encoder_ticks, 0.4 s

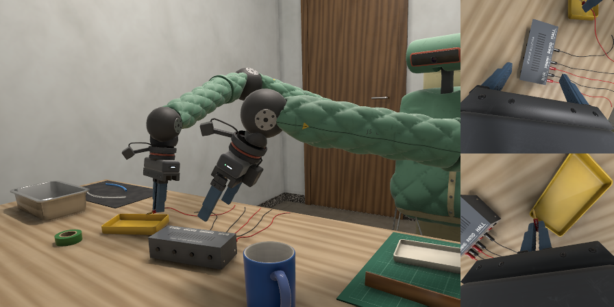R joints -57 142 43 71 118 -68 30, 982 -432 66, 17 -2 -99, -17 -99 -1, 8. L joints 93 5 -77 53 96 -74 -23, 1012 -188 120, 17 -49 -86, -94 -33 0, 97. Torso joints 391. Camera 1499 317 336, -72 -68 -16, -68 73 -5
1394,3668,2542,2853,3390,1280,2387,8,3111,2105,1176,2655,3141,1209,1788,97,391

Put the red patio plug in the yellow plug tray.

1368,3673,2518,2772,3414,1245,2465,0,3129,2113,1193,2658,3145,1182,1791,97,391
